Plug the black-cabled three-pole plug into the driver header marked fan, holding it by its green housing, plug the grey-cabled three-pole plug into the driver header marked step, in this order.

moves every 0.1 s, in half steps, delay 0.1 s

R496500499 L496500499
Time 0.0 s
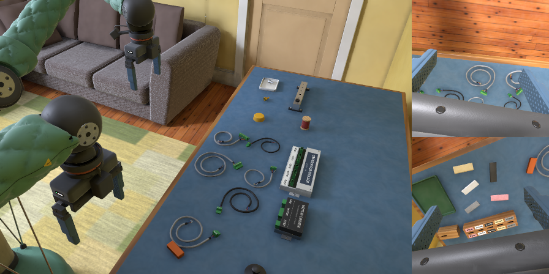C537 R450628355500600500548500588110e362592266 L453626489500600500548500588110e377569589

L499502498
L502506494500504500495
L507512489500508500500
R498502499 L514516481500510500495
L522524473500516500500
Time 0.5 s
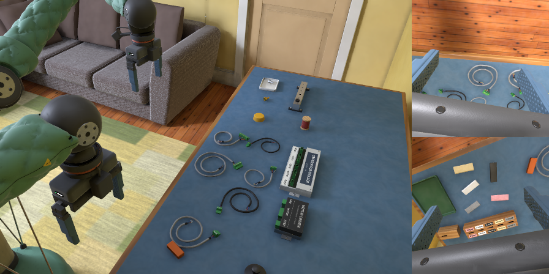C537 R449628355500600500548500588110e362592266 L455628486499600500552500585100e381570589

L529532464501522498492
L532536459501524498500e582538481
L535538456500526500500e586536474
L537542454498528499490e567490458
L540544451498530499500e551432435
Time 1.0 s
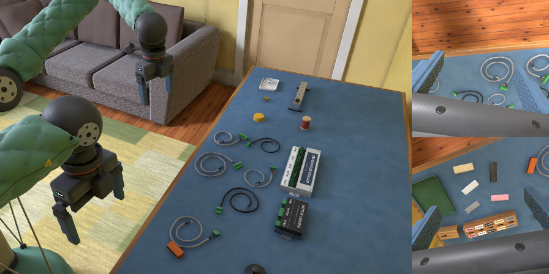C537 R450628356500600500548500588110e362592266 L465638476499600500569500572082e398576583

L542542447501530498500e546400417
L545546444501532498489e550396402
L552552438499536498500e557396385
L557556435498540499488e569428386
L560560432498542499500e582460392
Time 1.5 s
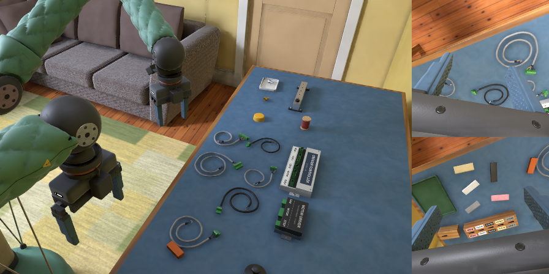C537 R449628355500600500548500588110e362592266 L478650461499600501588500548059e411553559

L563564430498542499489e589494404
L564562426499544498500e591510409
L565566422499546498500e594526408
L563568422499546498491e592532407
L562572426499544498500e588538408
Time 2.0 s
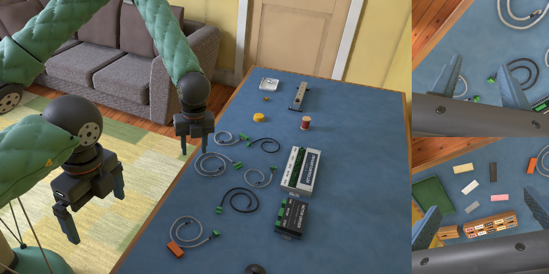C537 R450628355500600500548500588110e362592266 L495668442499600501599501510039e434555537

L558570433499540498492e577540415
L552572440499536498500e570544418
L543566448498530499495e559542427
L535560456498526499500
L528552466499520498500
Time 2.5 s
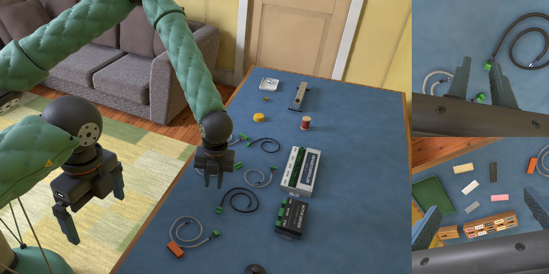C537 R450628355500600500548500588110e362591266 L508685428499600500598501480026e449565519

L521546475499516498500
L514536481499510498497
L507530489501506498500
L501522496
L499516498
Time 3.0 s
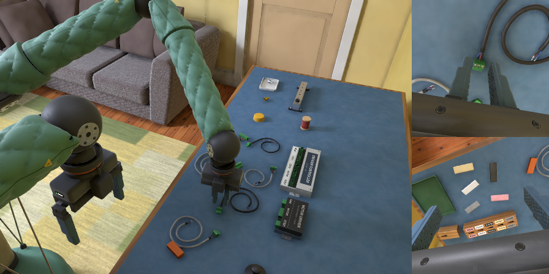C537 R449628355500600500548500588110e362591266 L512695424500600500596500471023e454571513

L498508499
L498504499
hold
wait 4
L496498501
hold
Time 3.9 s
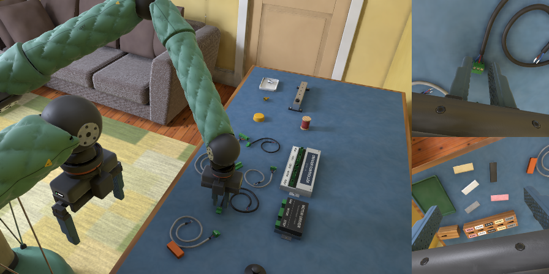C537 R450628355500600500548500588110e362591266 L512696424500600500596500472023e455571513

hold
hold
L497506497500502500500
L497512497
L496520499498502499500
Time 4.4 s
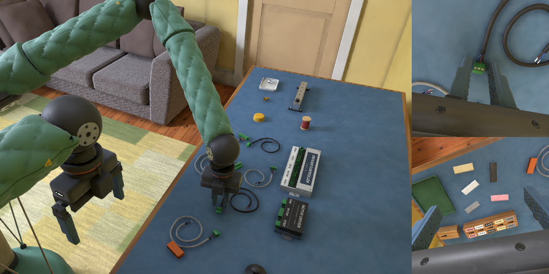C537 R449628355500600500548500588110e362591266 L512697423500600500596500471023e455572512

L498522499
L498518501500502500500
L498510499
hold
hold
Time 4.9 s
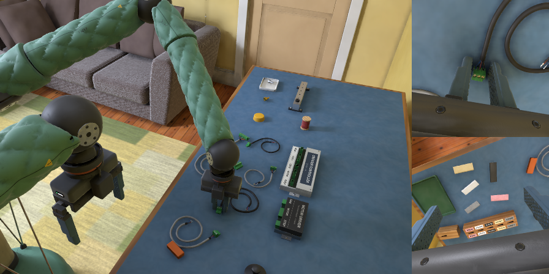C537 R450628355500600500548500588110e362591266 L512701423500600500595500470023e456574512

L496500499500500500477
hold
L498500499
hold
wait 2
L498492501
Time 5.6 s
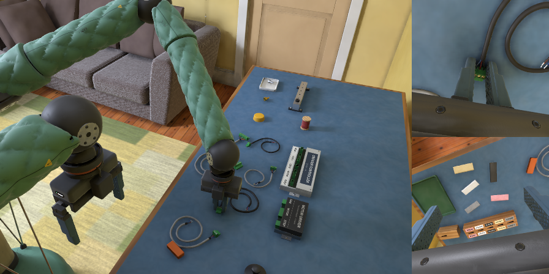C537 R449628355500600500548500588110e362591266 L512701423500600499595500470015e456574512

L498480501
L498460499
L496444499
L498430499500498500500e485472502
L500422500500496500500e485472502
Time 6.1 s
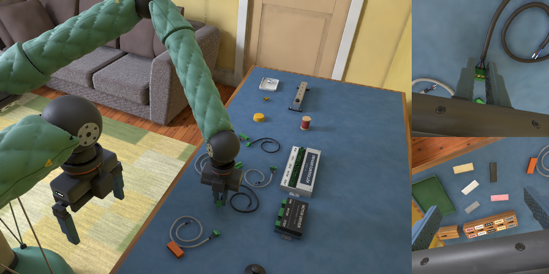C537 R449628355500600500548500588110e362591266 L512690424500600499595500470015e453569515

L506416500500492500500e485472502
L512420503502484501500
L520418503500476500500
L526420503500468500500
L536424506500458500500e495484488
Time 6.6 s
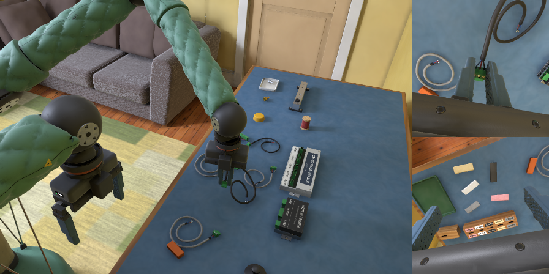C537 R450628355500600500548500588110e362591266 L516669424500600499599500486015e447561518

L544436506501450498500e505504491
L550458507501444498500e513510483
L559474512500436500500e515504467
L565486512498428499500e524518467
L566498510499424498500e527528468
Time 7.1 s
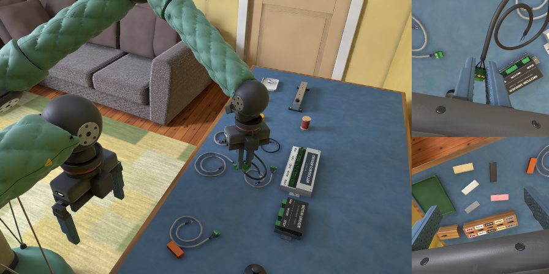C537 R450628355500600500548500588110e362591266 L531658427500600499592500539015e448561516

L565512512501426498500
L559520510501434498500
L550538507501442498500
L544552506499450496500
L538566504501458498500e537556464
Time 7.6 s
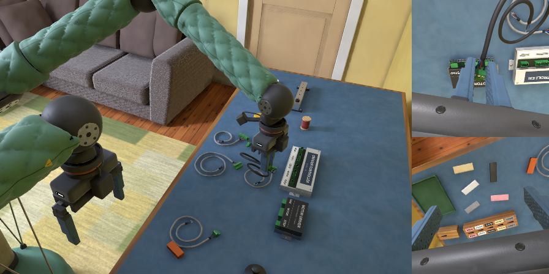C537 R449628355500600500548500588110e362591266 L546666429502600499556500583015e454565507

L534572505501466498500e538566473
L524576504501474498500
L516572500499482498500
L509570498
L502570499
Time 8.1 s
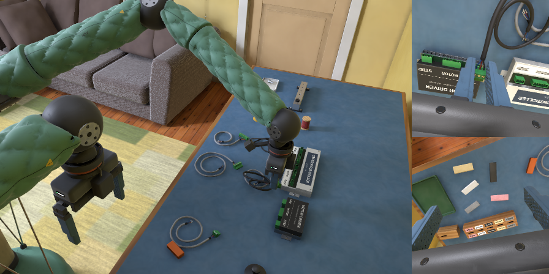C537 R450628355500600500548500588110e362591266 L553685430503600499537500593015e460577503

L501562498
L501552498
L501532498
L498518499
hold
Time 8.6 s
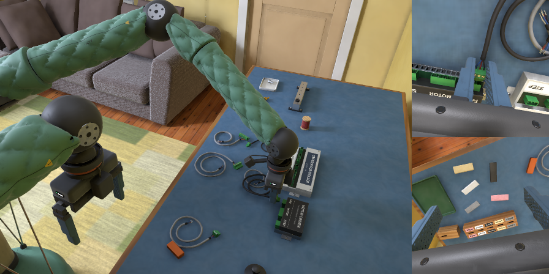C537 R450628355500600500548500588110e362591266 L553696430503600499538500593015e463583501

hold
L498498499500498500500
hold
hold
L498500499
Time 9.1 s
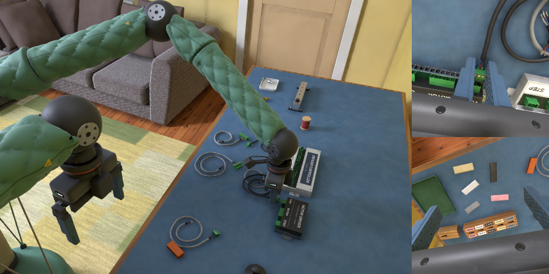C537 R449628355500600500548500588110e362591266 L553697430503600499537500593015e463583501

hold
hold
L501498498
L504498495499500498500
L504498495
L505500495
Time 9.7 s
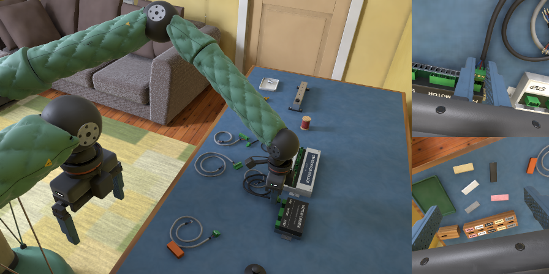C537 R449628355500600500548500588110e362591266 L554697429503600499537500593015e463584501

L505500497
L503500497
L502500499
hold
hold
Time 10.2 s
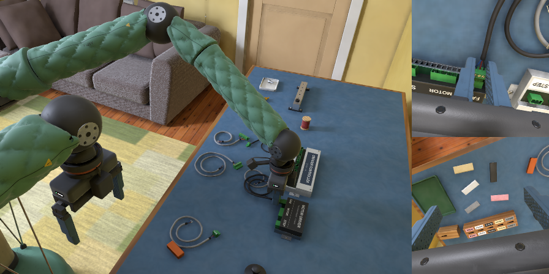C537 R449628355500600500548500588110e362591266 L555697428503600499537500593015e464584500

hold
L502502499
L505502497
L507504496
L510504494
L510504494
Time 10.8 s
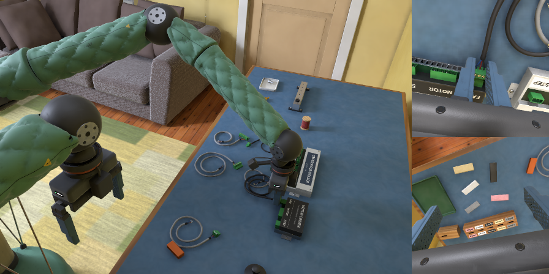C537 R449628355500600500548500588110e362591266 L556697428503600499537500593015e464585498

L512504495
hold
L507502496
hold
hold
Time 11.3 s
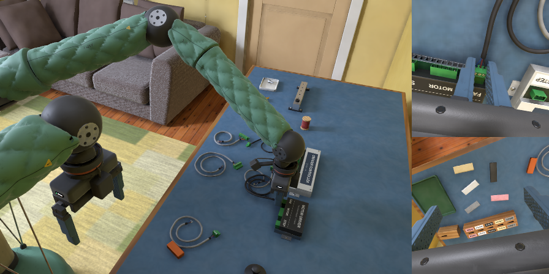C537 R449628355500600500548500588110e362592266 L557697428502600499537500593015e465586497

L502500499
L498500499499500498510
L498500499499500498504
hold
hold
L496498501
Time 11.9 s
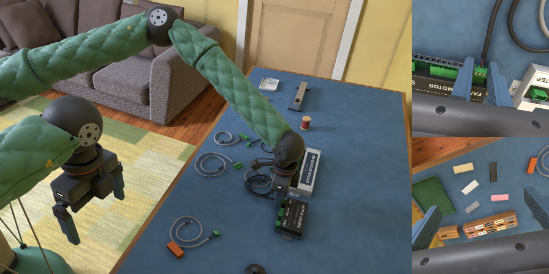C537 R450628355500600500548500588110e362591266 L558697427503600499537500593019e465586498

L488498505
L479498507
L479498507
L486498505502502501500
L493498502
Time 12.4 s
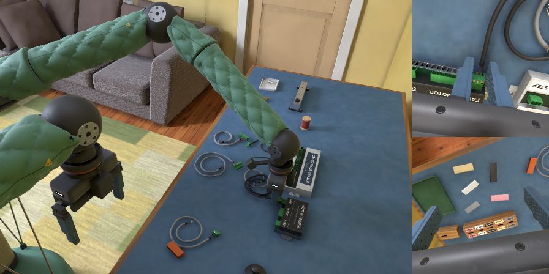C537 R449628356500600500548500588110e362591266 L554697429503600499537500593019e463584501

hold
hold
L498500501501500498494
hold
hold
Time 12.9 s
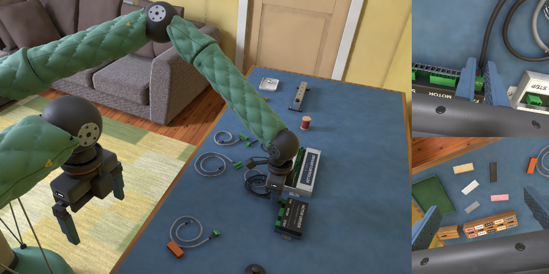C537 R450628355500600500548500588110e362591266 L554697429504600499538499593013e463584501

hold
L499500498
L501500498
L503498497
L505498497
L505498497
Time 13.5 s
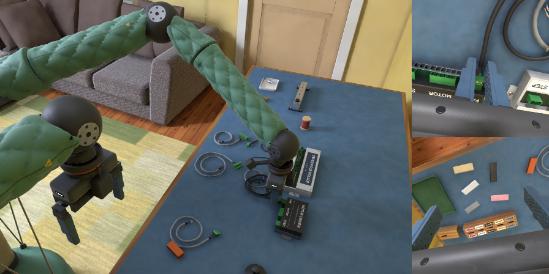C537 R449628355500600500548500588110e362591266 L555697429503600499538499593013e464584500

L507498496
hold
R498502499
hold
L501498498
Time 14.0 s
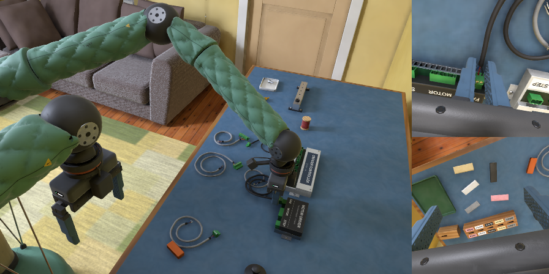C537 R449628355500600500548500588110e362591266 L555697429503600500538499593013e464585499

L498498499499500498508
hold
hold
hold
L498498499
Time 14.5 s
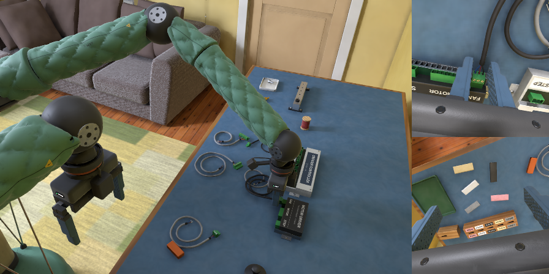C537 R450628355500600500548500588110e362591266 L555697428503600499538499592021e464584500

L502498499
R496500499 L503500497
hold
L498500499
L498498499500500500479
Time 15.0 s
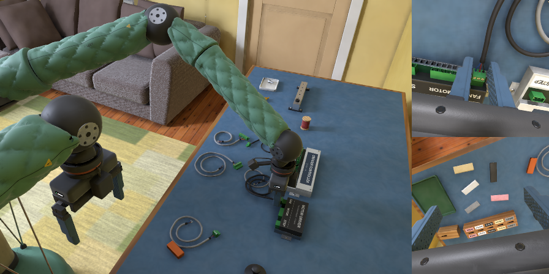C537 R449628355500600500548500588110e362591266 L556697428503600499538499593021e464585499

hold
L498500499
hold
hold
hold
L496500501
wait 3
L496498501500500500510
L496498501500500500508
